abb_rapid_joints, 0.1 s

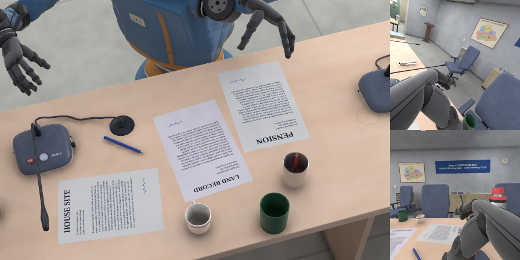R joints 74 32 -28 101 -96 65 -152, 615 -80 231, -7 74 -67, 83 42 37, 96, tips 17 -13 122, 29 106 124, 6 107 125, -18 107 121. L joints 61 126 2 132 -100 100 -30, 376 513 400, 82 25 -51, 32 -95 3, 96, tips 17 13 122, 29 -106 124, 6 -107 125, -18 -107 121. Torso joints 172. Camera 1421 986 1602, -49 -33 -80, -50 86 -5
T_ROB_R: MoveAbsJ [74.4,32.3,-28.1,101.4,-95.5,64.6,-151.8], vmax, fine, tool0;
T_ROB_R: g_MoveTo 96.0;
T_ROB_R: Set_thumb [16.8,-12.7,121.9];
T_ROB_R: Set_index [29.1,105.9,123.5];
T_ROB_R: Set_middle [5.6,107.0,124.6];
T_ROB_R: Set_ring [-18.0,106.8,121.1];
T_ROB_L: MoveAbsJ [61.1,126.2,1.9,132.5,-100.3,100.5,-30.4], vmax, fine, tool0;
T_ROB_L: g_MoveTo 96.0;
T_ROB_L: Set_thumb [16.8,12.6,122.0];
T_ROB_L: Set_index [29.1,-105.9,123.5];
T_ROB_L: Set_middle [5.6,-106.9,124.6];
T_ROB_L: Set_ring [-18.0,-107.0,121.0];
Set_torso [172.1];

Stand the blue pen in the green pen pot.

T_ROB_R: MoveAbsJ [74.4,32.2,-28.1,101.3,-95.5,64.7,-151.9], vmax, fine, tool0;
T_ROB_L: MoveAbsJ [61.0,126.1,1.9,132.4,-100.3,100.5,-30.3], vmax, fine, tool0;
T_ROB_L: Set_middle [5.6,-96.4,124.1];
T_ROB_L: Set_ring [-17.5,-101.5,122.0];
